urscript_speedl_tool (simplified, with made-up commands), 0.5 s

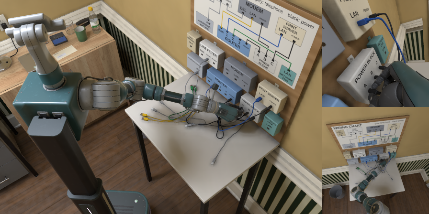R 304 1132 924, 66 53 54, 64 0 -77, 3, tips 14 35 124, 16 59 125, 7 45 68, -10 41 61, -22 40 55. Base. Camera 1248, -6 76 65, 100 8 0

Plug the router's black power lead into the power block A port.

speedl(in_tool([-0.001, 0.000, -0.011, 0.00, 0.00, 0.00]), a=5)
rq_move(229)
set_thumb([0.002, 0.000, 0.000])
set_index([0.000, 0.000, 0.001])
set_middle([-0.002, -0.001, 0.005])
set_ring([0.000, 0.000, 0.003])
set_little([0.000, -0.001, 0.006])
set_base([0.000, 0.000, -0.001])
